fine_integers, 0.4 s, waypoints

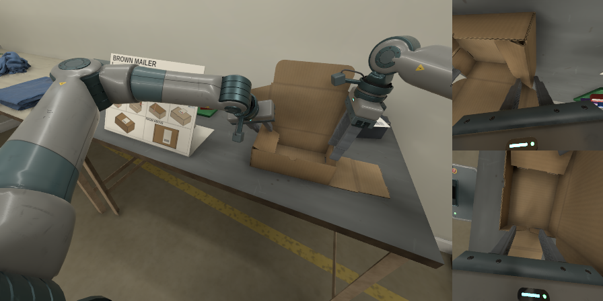R 661 -117 84, 0 11 -99, 100 1 0, 62. L 706 106 80, 68 -20 -71, -1 96 -29, 35. Base. Head 20 39. Camera 132 31 437, 73 27 -63, 35 -94 0
66141,-11730,8412,-21491,-21778,-1197,6227,70619,10586,7981,-1486,23770,-3444,3487,0,0,0,3570,6808

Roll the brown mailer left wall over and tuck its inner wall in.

66198,-11808,7020,-21452,-21741,-1076,6388,70695,10492,7113,-870,24001,-2118,3470,-2,-10,0,3567,6808
